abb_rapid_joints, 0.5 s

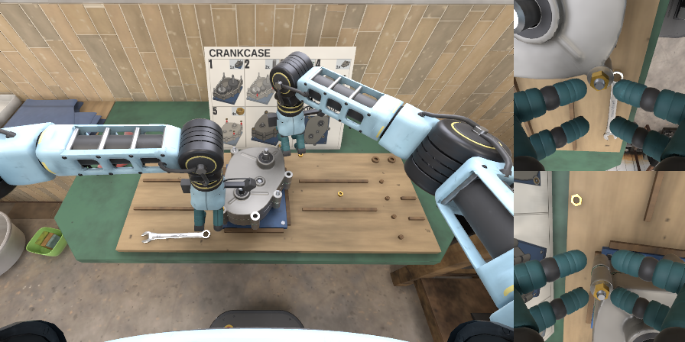R joints 74 16 -78 67 -111 94 41, 556 -88 107, 1 -9 -100, -99 -14 0, 17, tips 19 -17 109, 19 17 109, -19 17 109, -19 -17 109. L joints 80 38 -95 121 -103 90 -93, 361 103 108, 0 8 -100, -100 -5 0, 18, tips 18 17 109, 19 -17 109, -19 -16 109, -19 17 109. Torso joints 786. Base. Head 0 55. Camera 127 0 605, 57 0 -82, 0 -100 0
T_ROB_R: MoveAbsJ [73.7,15.5,-77.8,66.9,-111.3,93.8,41.5], vmax, fine, tool0;
T_ROB_R: g_MoveTo 17.0;
T_ROB_R: Set_thumb [18.5,-16.7,109.0];
T_ROB_R: Set_index [18.6,16.6,108.8];
T_ROB_R: Set_middle [-18.6,17.1,109.3];
T_ROB_R: Set_ring [-18.6,-17.1,108.9];
T_ROB_L: MoveAbsJ [80.1,37.9,-94.7,121.2,-102.8,89.7,-93.1], vmax, fine, tool0;
T_ROB_L: g_MoveTo 18.1;
T_ROB_L: Set_thumb [18.0,17.4,108.5];
T_ROB_L: Set_index [18.6,-17.0,108.9];
T_ROB_L: Set_middle [-18.6,-16.3,108.7];
T_ROB_L: Set_ring [-18.6,16.9,109.0];
Set_torso [785.7];
Set_base [0.0,0.0,0.0];
Set_head [0.0,55.1];

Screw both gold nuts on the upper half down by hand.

T_ROB_R: MoveAbsJ [76.8,15.5,-82.7,66.3,-108.0,86.3,-25.0], vmax, fine, tool0;
T_ROB_R: g_MoveTo 16.9;
T_ROB_R: Set_thumb [18.5,-16.5,109.1];
T_ROB_R: Set_index [18.6,16.4,108.8];
T_ROB_R: Set_middle [-18.6,16.9,109.1];
T_ROB_R: Set_ring [-18.6,-17.0,109.3];
T_ROB_L: MoveAbsJ [74.5,37.9,-89.1,121.3,-100.8,91.1,-26.2], vmax, fine, tool0;
T_ROB_L: g_MoveTo 17.9;
T_ROB_L: Set_thumb [18.0,17.3,108.6];
T_ROB_L: Set_index [18.6,-17.3,109.1];
T_ROB_L: Set_middle [-18.6,-16.3,108.5];
T_ROB_L: Set_ring [-18.6,17.0,108.9];
Set_base [0.0,-0.2,0.0];
Set_head [0.1,55.1];
